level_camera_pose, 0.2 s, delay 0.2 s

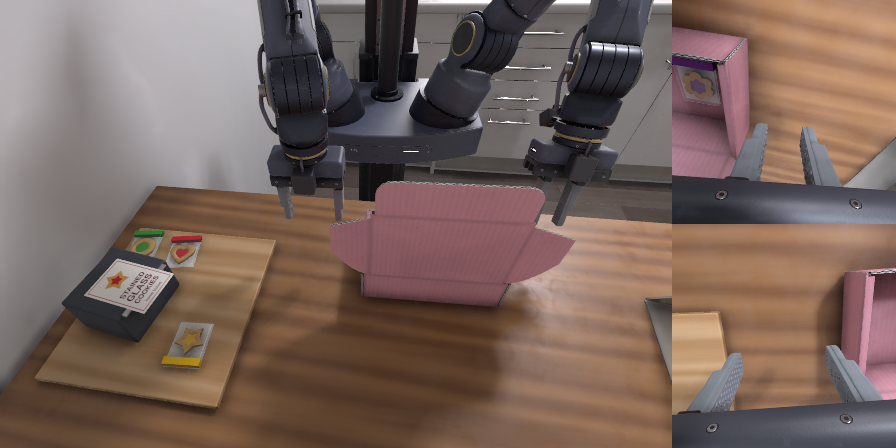R -58 439 449, 1 100 0, 99 -1 -11, 75. L 330 447 428, -13 94 -33, 99 10 -10, 30. Base. Camera 563, -3 72 69, 100 4 0
R486610362501600500599499489075 L582612357487594467599510490030 B500500500

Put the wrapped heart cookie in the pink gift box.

R456610364500600500600500495075
